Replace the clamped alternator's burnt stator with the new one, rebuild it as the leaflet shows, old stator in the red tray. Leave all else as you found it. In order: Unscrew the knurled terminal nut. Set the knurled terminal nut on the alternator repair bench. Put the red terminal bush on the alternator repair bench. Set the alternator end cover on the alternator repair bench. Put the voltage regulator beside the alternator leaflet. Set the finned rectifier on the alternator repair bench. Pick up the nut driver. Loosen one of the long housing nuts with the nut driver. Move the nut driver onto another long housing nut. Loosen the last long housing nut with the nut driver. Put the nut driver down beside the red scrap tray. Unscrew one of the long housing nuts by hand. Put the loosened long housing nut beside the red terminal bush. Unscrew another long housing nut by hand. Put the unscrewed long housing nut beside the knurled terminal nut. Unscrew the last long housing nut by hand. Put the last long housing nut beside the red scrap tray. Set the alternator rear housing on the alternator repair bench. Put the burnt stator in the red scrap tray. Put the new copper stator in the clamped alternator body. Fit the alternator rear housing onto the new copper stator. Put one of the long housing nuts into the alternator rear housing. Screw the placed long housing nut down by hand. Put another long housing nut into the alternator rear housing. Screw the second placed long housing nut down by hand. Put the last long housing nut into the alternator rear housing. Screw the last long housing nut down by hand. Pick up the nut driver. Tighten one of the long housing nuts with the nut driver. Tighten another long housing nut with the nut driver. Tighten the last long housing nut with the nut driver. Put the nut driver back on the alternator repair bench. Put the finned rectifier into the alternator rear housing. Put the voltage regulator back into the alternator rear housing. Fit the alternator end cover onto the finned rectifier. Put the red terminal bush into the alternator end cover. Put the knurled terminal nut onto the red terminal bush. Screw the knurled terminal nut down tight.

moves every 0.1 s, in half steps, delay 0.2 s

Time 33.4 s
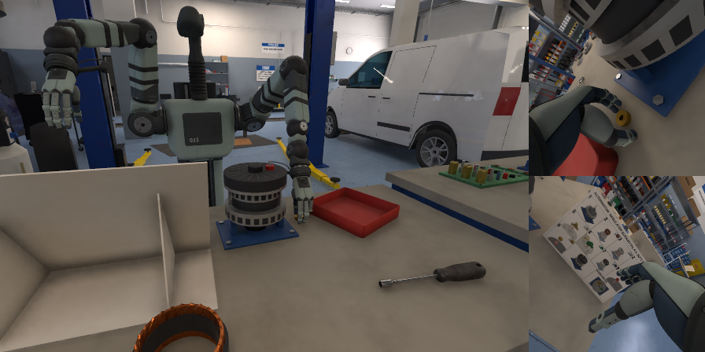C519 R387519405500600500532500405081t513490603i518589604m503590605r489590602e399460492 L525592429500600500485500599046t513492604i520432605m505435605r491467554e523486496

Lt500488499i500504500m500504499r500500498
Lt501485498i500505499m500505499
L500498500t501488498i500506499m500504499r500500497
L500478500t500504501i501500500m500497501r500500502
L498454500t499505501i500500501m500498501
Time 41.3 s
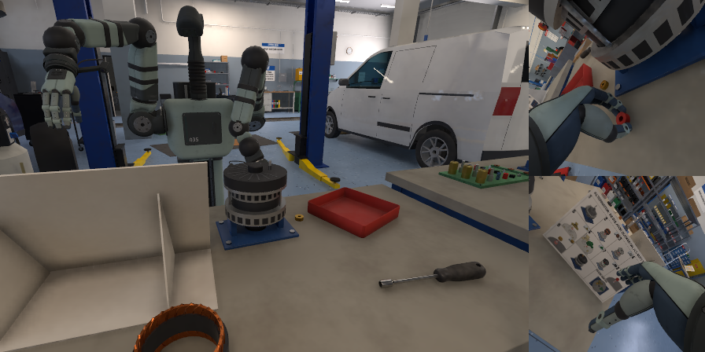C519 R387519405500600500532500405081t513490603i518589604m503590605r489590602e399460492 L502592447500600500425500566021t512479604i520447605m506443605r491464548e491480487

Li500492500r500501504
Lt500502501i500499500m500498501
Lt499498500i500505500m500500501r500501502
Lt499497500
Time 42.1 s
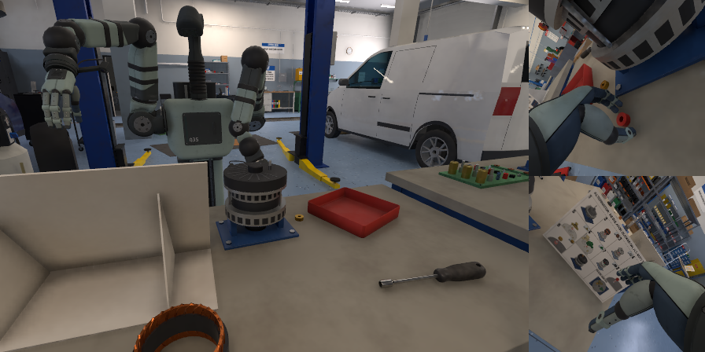C519 R387519405500600500532500405081t513490603i518589604m503590605r489590602e399460492 L503592447500600500425500566040t513487604i520434605m505436605r491466555e491480487

Ri501500500m501500500r500483501
Ri502500500r501456489 Lt500491499i500504500
Rm502500500r502447464 Lr500500498
Rr502465456 Li499504500r500500498
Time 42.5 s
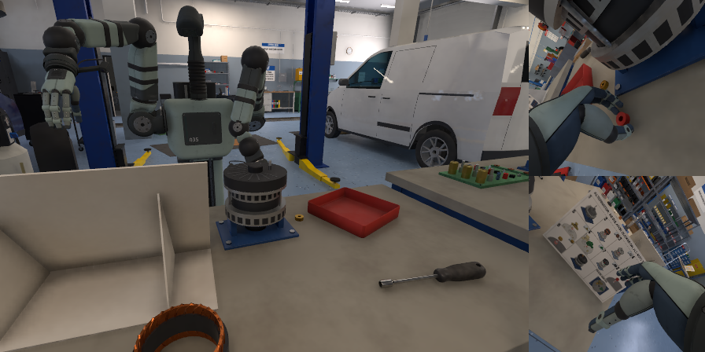C519 R387519405500600500532500405081t513490603i518589604m504590605r490579603e399460492 L502592447500600500425500566029t513480604i520436605m505441604r491466553e491480487

Rr501488466 Li499504500r500500498
Lr500500498
Rr500500495 Lr500499498
Lr500499498
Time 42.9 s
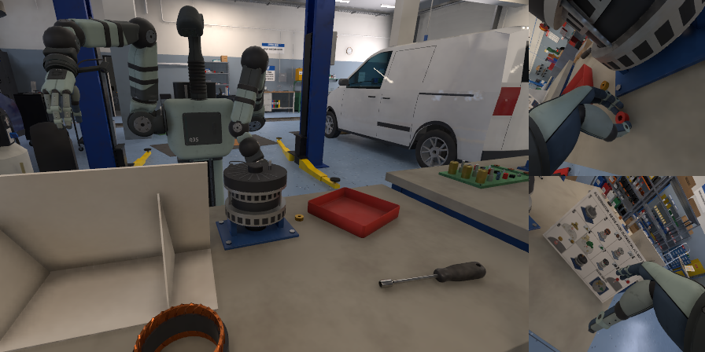C519 R387519405500600501532500405081t513490603i520589604m505590605r491534561e399460492 L503592447500600499425501566024t513476603i520438605m505441604r491466551e491480486

Lt500509501i500499500m500496501r500501505
R504500501
R509504496 Li501499500
R516512491502500498500e494502489 Lt499506501r500499503
R525518485504500497500e487502484 Lt499506501
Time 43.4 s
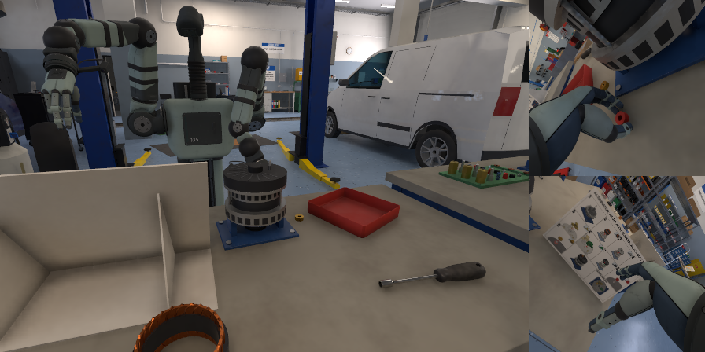C519 R387519405500600500532500405081t513489603i520589604m505590605r491534556e399460492 L503592447501600499425501566029t513480604i520437605m505439605r492467553e491480486

R535524481505500495500e486502482 Lt499506501m500498501
R547528478505500495500e487502476 Lt499506501
R558530476505500493500e485504475 Lt499507501
R569532476504500491500e482504473 Lm500497501
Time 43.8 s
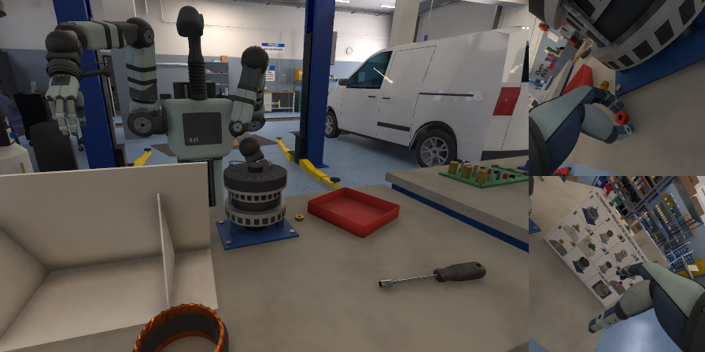C519 R392523402502600503532502405081t513489603i520589604m505590605r491534556e397460489 L503592447500600499425501566032t513482604i520437605m505438605r492466556e491480487

R577532478504500489500e479506470 Lt499506501i499500500
R586528480504500489500e479508468
R591524485503500487500e477510468 Lt499506501
R594520491502500487500e477510466
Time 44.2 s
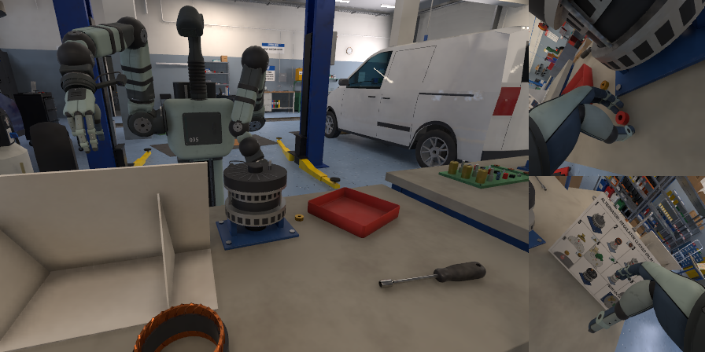C519 R404529397507600506532504405081t513489603i520589604m505590605r491534556e393461484 L503592447500600500425500566034t513484604i520437605m505438605r492466556e491480487

R593514495500500490500e477510468 Lm500498500
R588508500499498494500e479512468 Lt498506500
R579504508498496498500e479514468
R570498514494496501500e480514471
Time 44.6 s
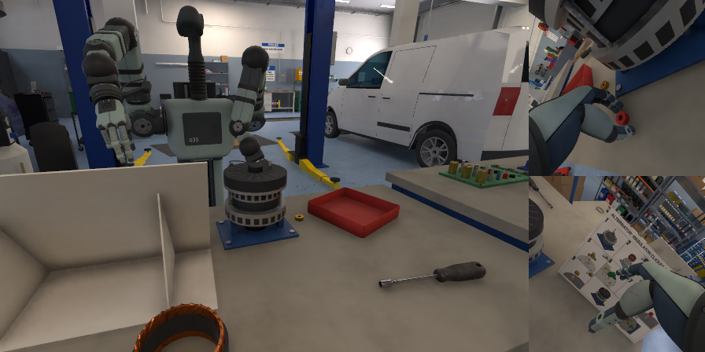C519 R423535394516598509532503405081t513489603i520589604m505590605r491534556e388463477 L503592447500600500425500566035t513484605i520437605m505436606r492466556e491480487

R559492520493494506500e480512473
R548486527493492507500e483512475
R537482529494492509500e483512477 Lm500501500
R527478531494492511500e483514479
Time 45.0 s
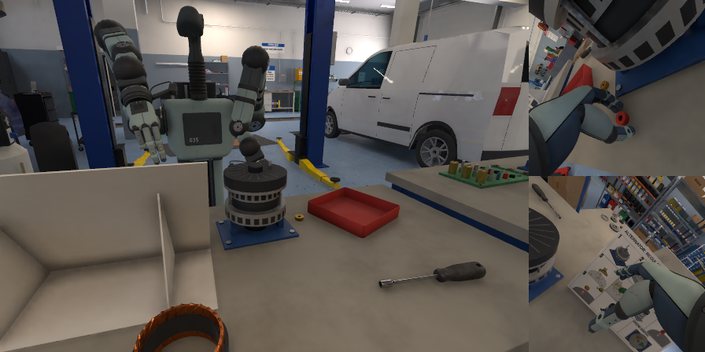C519 R441535395515599507536501407081t513489603i520589604m505590605r491534556e384465472 L503592447500600500425500566036t513485605i520437605m505435605r492466556e491480487

R519474531494494511500e486512480
R511472533496494509500e486512482 Lt499504500
R504472530496494509500e487510486
R499474527498496509500e491510487
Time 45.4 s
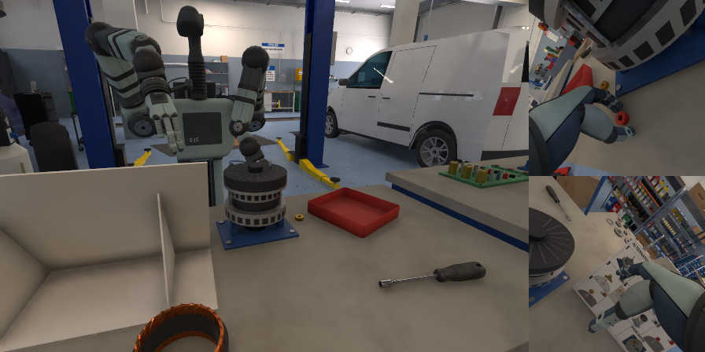C519 R446532400509600504541500409081t513489603i520589604m505590605r491534556e380468468 L503592447500600500425500566036t512485605i520437605m505436605r492466556e491480487

R497476525497498507500e494508489 Lm500501500
R496480521499498504500e492506491 Lt499503500
R495484517499498504500e496504493
R496490511e499504494
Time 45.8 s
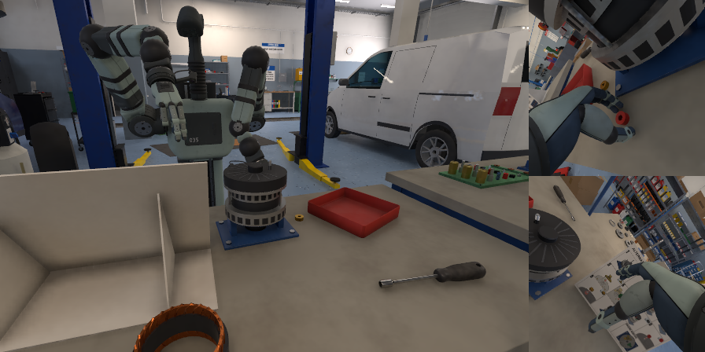C519 R447526406503600501544500410081t513489603i520589604m505590605r491534556e377469466 L503592447500600500425500566037t512486604i520437605m505436605r492466556e491480487

R499494506e501502496 Lm500502501
Lt499502500
hold
R500500502
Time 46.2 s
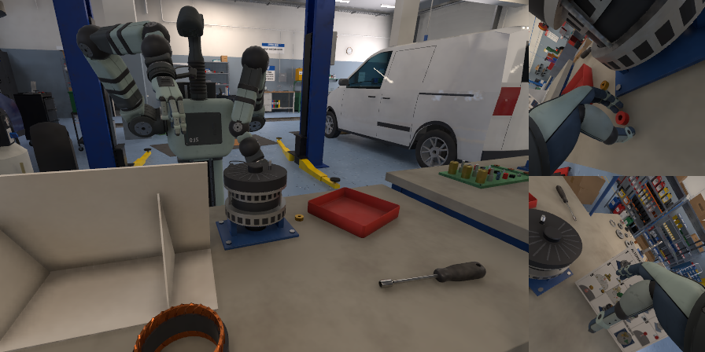C519 R446523408501600500545500410081t513489603i520589604m505590605r491534556e376470465 L503592447500600499425500566036t513486604i520437605m505436605r492466556e491480487

Lt499500500
hold
Lt499499501
R501498504 Lm500501500
hold
Lt499499500
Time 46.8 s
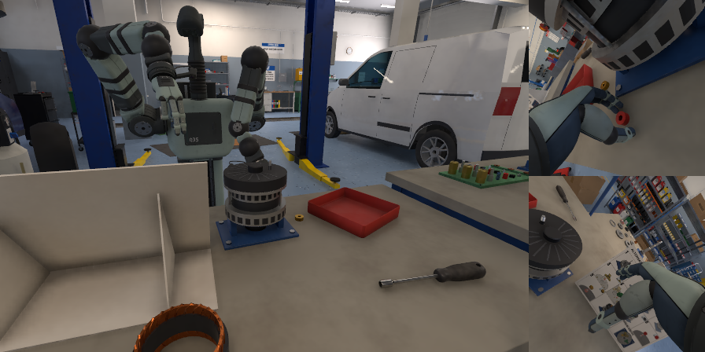C519 R446523408501600500544500410081t513489603i520589604m505590605r491534556e376470465 L503592447501600499425501566037t512486604i520437605m505437606r492466556e491480487

hold
hold
Rt500503501i500494501m500497500 L499484504t500499500
Rt500506501i500491501m500493500 L503462504
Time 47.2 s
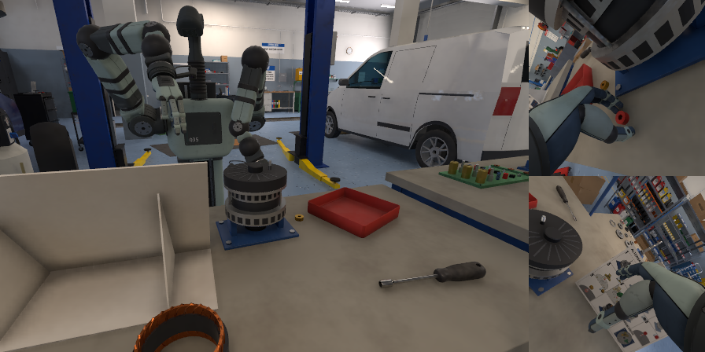C519 R446523409501600500544500410081t513489603i520589604m505590605r491534556e376470465 L502592447500600500425500566035t512485605i520437605m505438605r492466556e491480487

Rt500509501i500489501m500491500 L519434502500510500500m500499500
Rt500510500i500490500m500490500 L535420503500520500500
Rt500511500i500496500m500489500 L552416504500528500500
Rt500504500i500496500m500495500 L560418502500534500500
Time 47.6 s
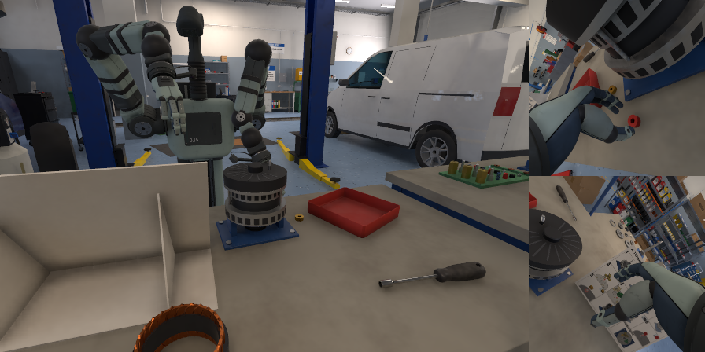C519 R446523408501600501544500410070t513497605i520578606m505582605r491534556e376470465 L505582447500600500428500570034t512484605i520437605m505437605r492466556e493475493

Rt500505500m500495500 L564420501500536500500
R502500502t500512500i500494500m500495500r500500499 L566420501500536500500
R519504504500498500500t500501500i501500500m500499500r501500500 L566418501500536500500
R540512506500496500500t500506500i500497500m500496500r500500499 L564418501500538498500
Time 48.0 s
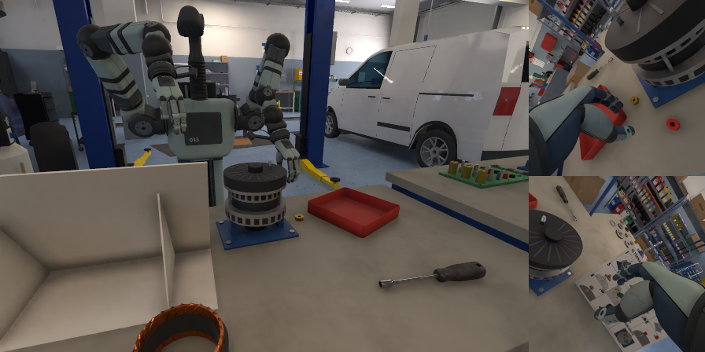C519 R446523409500600500545500410055t513505605i520573606m505573605r491534556e376470465 L517566447500600500447500585035t512484605i520437605m505437605r492466556e509466514

R565520507500494500500t500496500i500501500m500501500r500500501 L564420501500538498500e571530579
R582524510500494500500 L563422499500536498500e598558568
R592526512498494500500 L563426499500534500500e592566549
R594528511498494500500 L558432502500532500500e559548529
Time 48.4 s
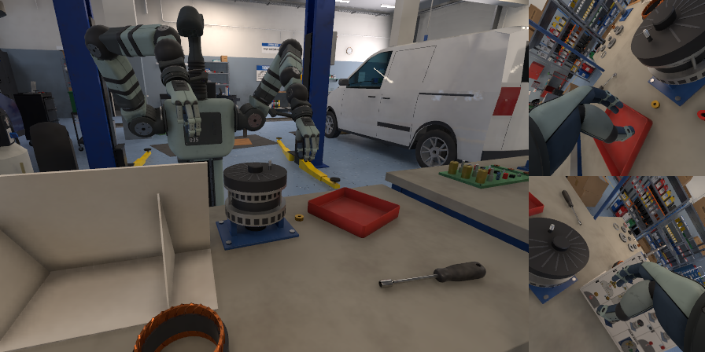C519 R456526410500600501547500412049t513509605i520571606m505571605r492534556e382470464 L531548447500600500471500596035t512484605i520437605m505437605r492466556e524468533

R594530511500492500500r500500499 L542444504500524498500e527526513
R590528512 L525460501500516498500
R584526511500494498500 L510478500
R578524511500494498500 L502492502500504500500
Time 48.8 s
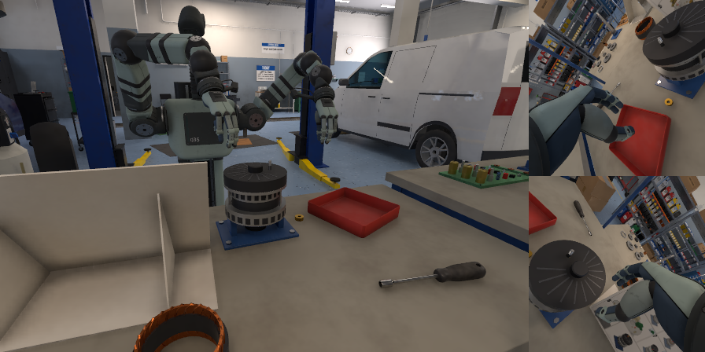C519 R477532411499600500552501414053t513507605i520572606m505572605r492534556e400473462 L542536447500600500490500600035t512484605i520437605m505437605r492466556e537479541

R561518508500494500500
R542512506500496500500
R519506502
R502502502
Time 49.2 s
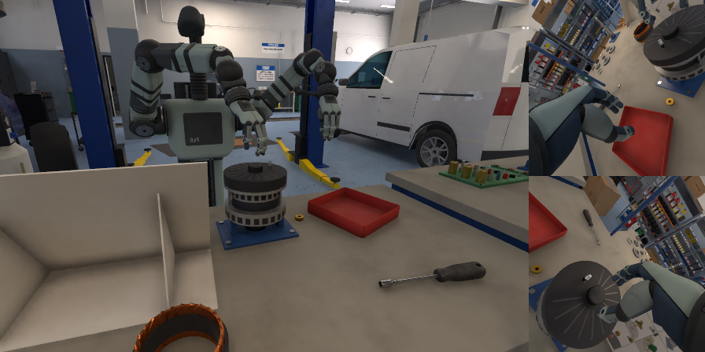C519 R492537413499600500555501416053t513507605i520572606m505572605r492534555e415479463 L544534447499600500493500600035t512484605i520437605m505437605r492466556e537479541

hold
hold
hold
hold
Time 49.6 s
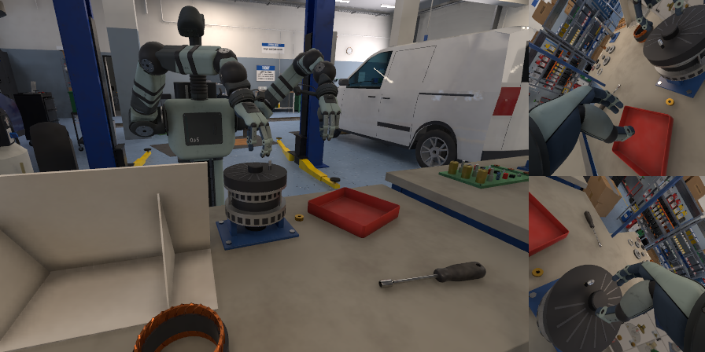C519 R494537413500600500555500417053t513507605i520572606m505572605r492534555e418481463 L543534447500600500493500600035t512484605i520437605m505437605r492466556e537479541

hold
R494498501 L494498501
L494498499
hold
R496498501
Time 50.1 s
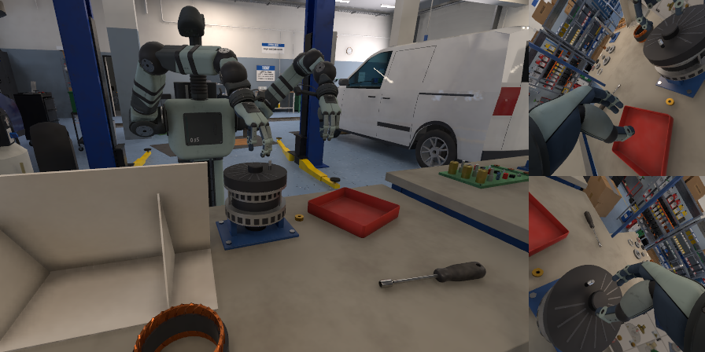C519 R494537413500600500555500417053t513507605i520572606m505572605r492534555e418481463 L543534447500600500493500600035t512484605i520437605m505437605r492466556e537479541

hold
hold
R494514499
R491530498
R491538498
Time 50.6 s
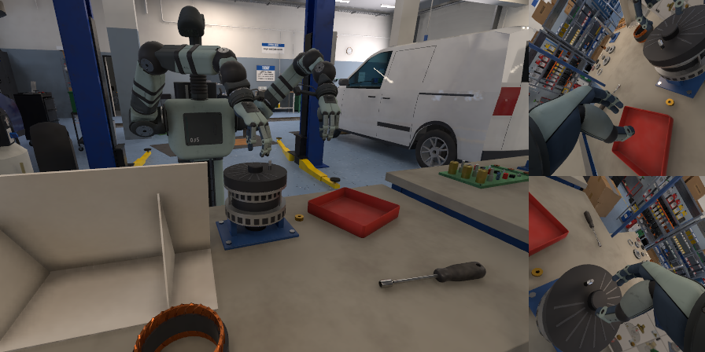C519 R494537413500600500555500417053t513507605i520572606m505572605r492534555e418480463 L543534446500600500493500600035t512484605i520437605m505437605r492466556e537479541

R494538499
R494532501
R496524501 L496498503
R496514503
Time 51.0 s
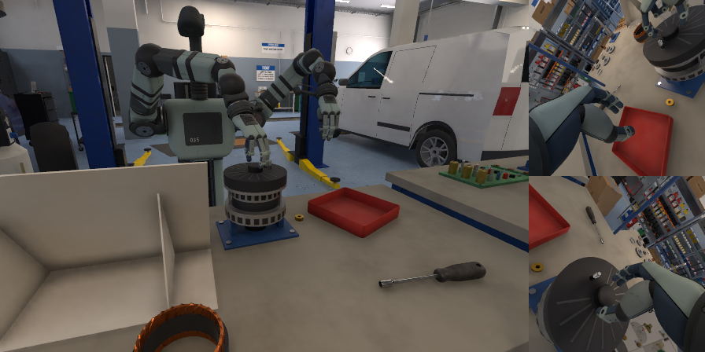C519 R493545412500600500555500417053t513507605i520572606m505572605r492534555e417482461 L543534446500600500493500600035t512484605i520437605m505437605r492466556e537479541

hold
hold
R498498500t500501500i500499500m500498500
Rt500504500i500496500m500495500
Rm500495500
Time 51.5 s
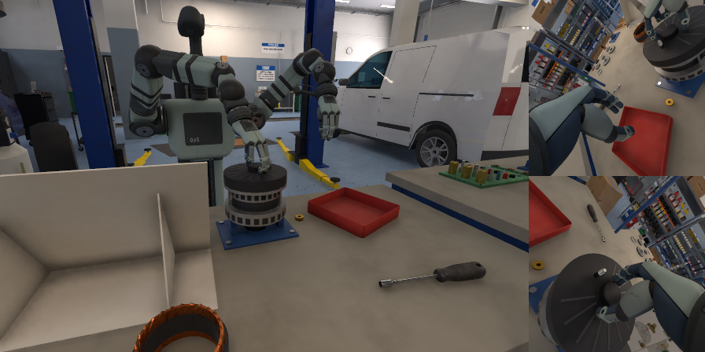C519 R493548412500600500555500417053t513507605i520572606m505572605r492534555e416483459 L543534447500600500493500600035t512484605i520437605m505437605r492466556e537479541

Rt500504500i500496500m500495500
Rt500504500i500495500m500495500
Rt500504500i500495500m500495500
Rt500504500i500495500m500495500
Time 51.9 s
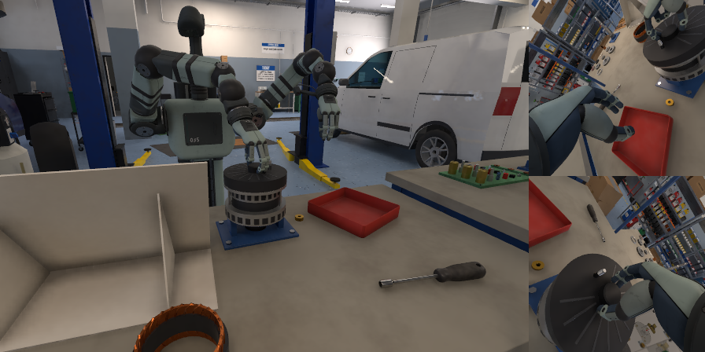C519 R493548412500600500555500417044t513511605i520567606m505566605r492534555e417483459 L543534446500600500493500600035t512484605i520437605m505437605r492466556e537479541

Rt500504500i500494500m500495500
Rt500504500i500494500m500497500
Rt499500500i500494500m500500499
Rt500505499i500497499m500497499
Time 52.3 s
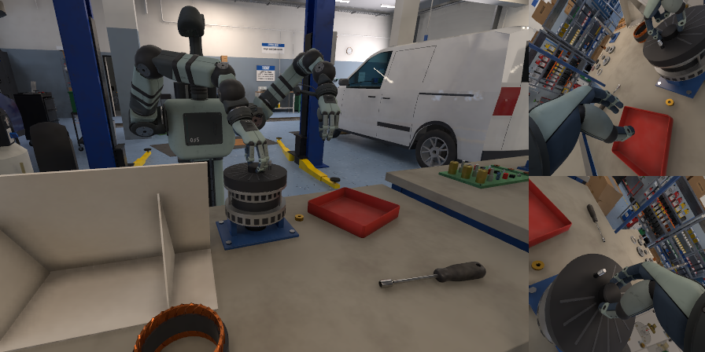C519 R493548412500600500555500417034t513514605i520561606m505561606r492534555e417483459 L543534446500600500493500600035t512484605i520437605m505437605r492466556e537479541

Rt501514497i499494498m500493498r500500498
Rt502520495i499492497m500490497
Ri499491498r500500497
Rt501519496i499490498m500490497
Ri499489498r500500498
Rt501520495m499489497r500500498
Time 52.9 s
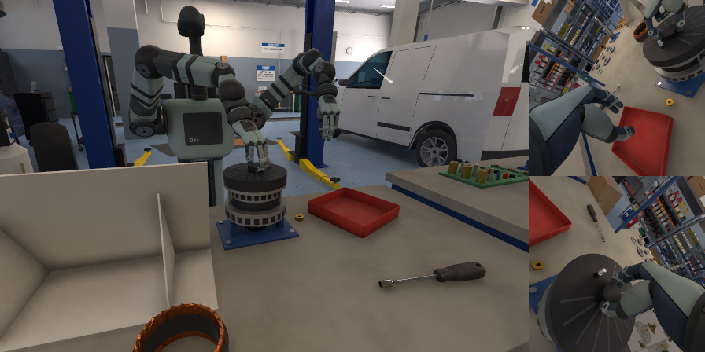C519 R493548412500600500555500417031t513516604i520560605m505560605r492534553e417483459 L543534446500600500493500600035t512484605i520437605m505437605r492466556e537479541

Rr500500498
Rt502521495r500500498
R496494503i498489497r500501498
R496480503t502522494r500501498
R496462503
R496452503
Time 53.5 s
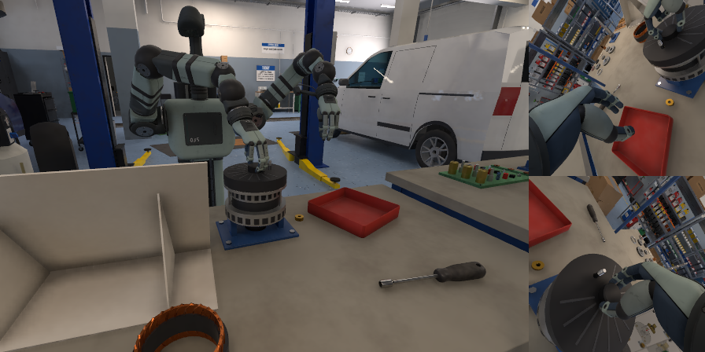C519 R493548412500600500555500417031t513516604i520559606m505560605r492534549e416483459 L543534446500600500493500600035t512484605i520437605m505437605r492466556e537479541

R495446503r500501499
R482434500
R461428498500502500500
R428442496500504500500e443470500
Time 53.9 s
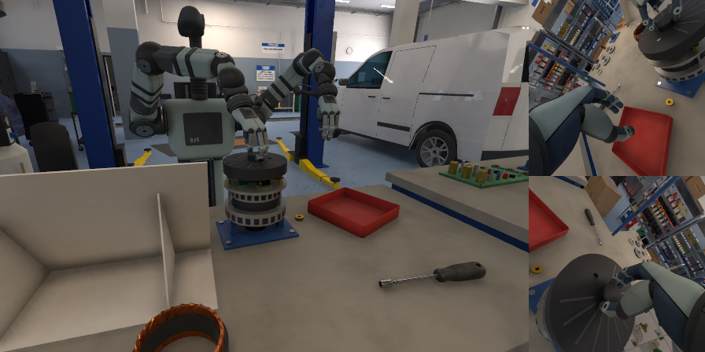C519 R493539412500600500555500417031t513516604i520559606m505560605r492535548e416480462 L543534447500600500493500600035t512484605i520437605m505437605r492466556e537479541

R401464496500504500500
R386476493500506500500
R387486495500506500500
R393508495500508500500
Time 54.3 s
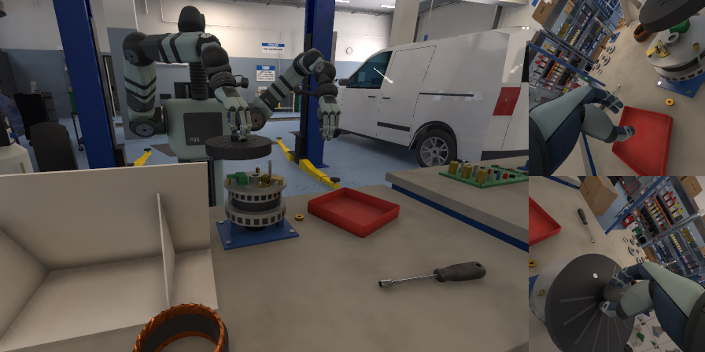C519 R483529412500600500554500416031t513516604i520559606m505560605r492536547e404474463 L543534447499600500493500600035t512484605i520437605m505437605r492466556e537479541

R401534496500508500500
R420562496500508500500
R436584495500508500500
R454600497500506500500e470534461
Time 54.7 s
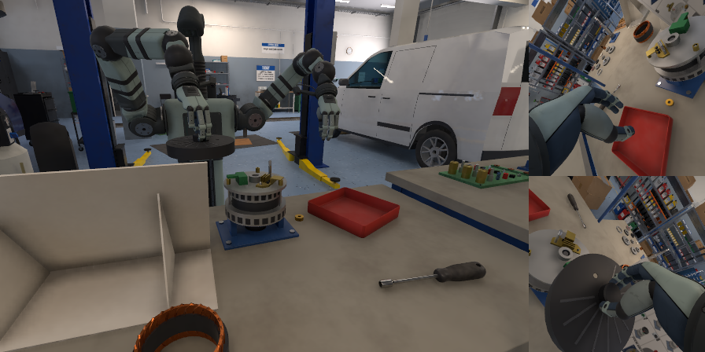C519 R457530410500600500549500413031t513516604i520559606m505560605r492536547e384471462 L543534447500600500493500600035t512484605i520437605m505437605r492466556e537479541

R467606499500506502500e483540457
R473606499500506500500e496540460
R473606499500506500500e500540461
R471604500500506500500e502544461
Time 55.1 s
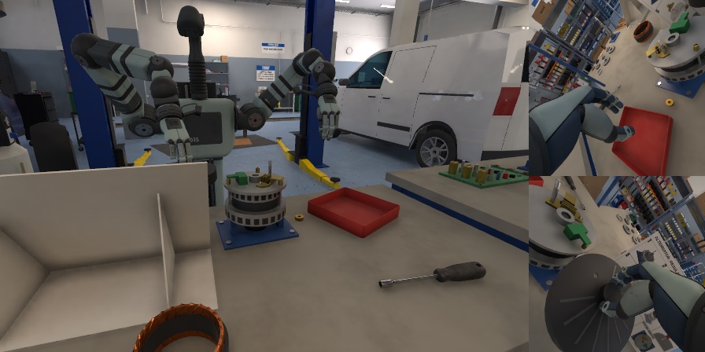C519 R447550410500600500544500410031t513516604i520559606m505560605r492536547e376478455 L543534446500600500493500600035t512484605i520437605m505437605r492466556e537479541

R473602499500504500500
R482588500500504500500
R490570500
R496548503
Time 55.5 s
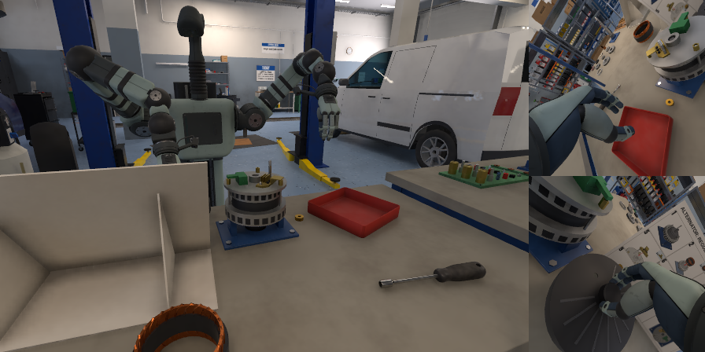C519 R442573409500600500541501409031t513516604i520559606m505560605r492536547e376487447 L543534446500600500493500600035t512484605i520437605m505437605r492466556e537479541

R496532503t501516497i499491498m501492498
R498514502t500506499i500497499m500497499
Rt500499500i500501500m499500500
Rm499501500
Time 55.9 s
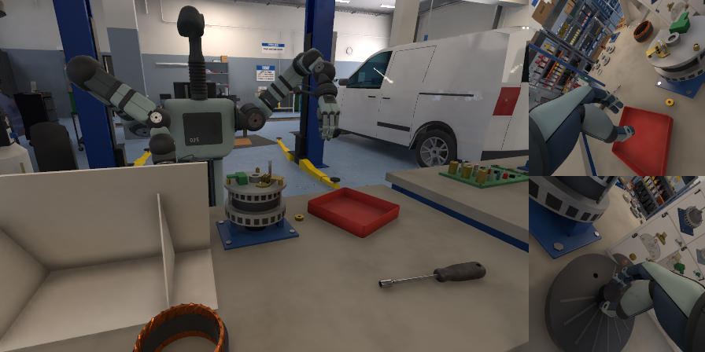C519 R440584409500600500540501408031t513516604i520559606m505560605r492536547e378492443 L543534446500600500493500600035t512484605i520437605m505437605r492466556e537479541

Ri500501500m500501500
Rt501500500i500501500m500501500
Rt500498500i500503500m500503500
Rt500494500i500507500m500506500r500499502
Rt500491500i500510500m501509500r500499504
Rt500491500i500510500m501510500r500498505
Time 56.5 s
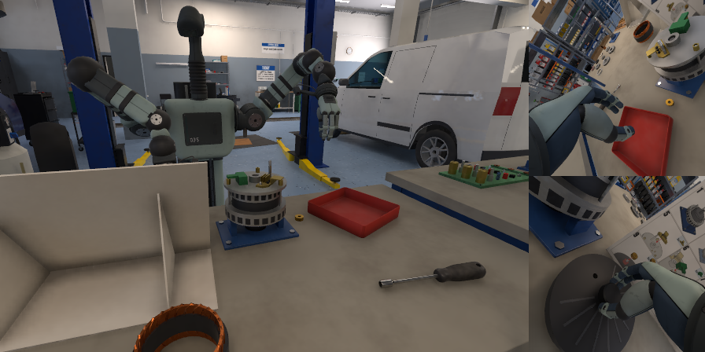C519 R440585410500600500540501408035t513514605i520561606m504562606r492536547e379493443 L543534446500600500493500600035t512484605i520437605m505437605r492466556e537479541

Rt500495500r500499505
Rr500500504
Rr500500503
hold
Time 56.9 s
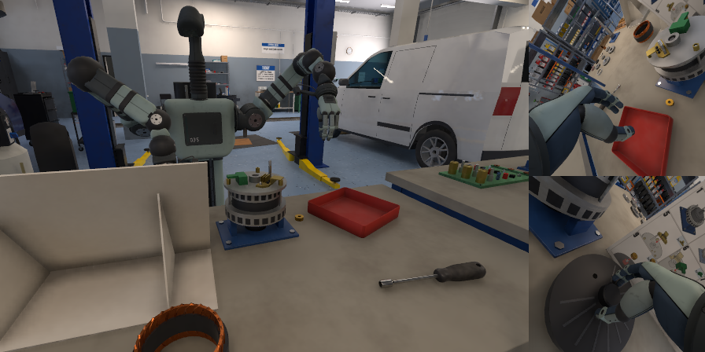C519 R440585410500600500540501408056t513504605i520573606m505573606r492534552e378493443 L543534446500600500493500600035t512484605i520437605m505437605r492466556e537479541

hold
R498476500
R500450502t500501500i500499500m500498500
R517426503t500503500i499500500
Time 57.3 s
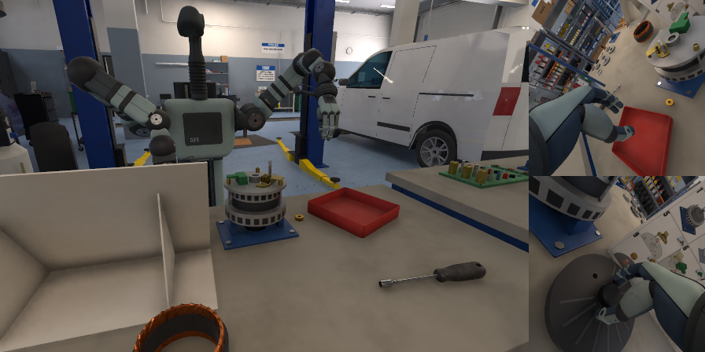C519 R440585410500600500540501408058t513504605i520574606m505574606r492534555e378493443 L543534446500600500493500600035t512484605i520437605m505437605r492466556e537479541

R533416503500502500500t500510500i499496500m500495499r500500499
R551410502500504500500t500502500i500499500m500499500r500500501e534464526
R560412502500504500500t500507500i500496500m500496500r500500499
R564416503500504500500t500497500i500501500m500502500r500500501
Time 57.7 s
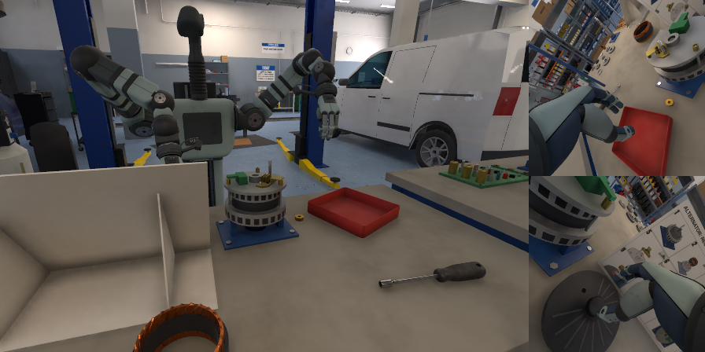C519 R445569409500600500539500408049t513509605i520572606m505571605r492534555e379485448 L543534447500600500493500600035t512484605i520437605m505437605r492466556e537479541

R568420502500504500500
R576428503500504500500m500502500
R584440503500504500500
R590458502
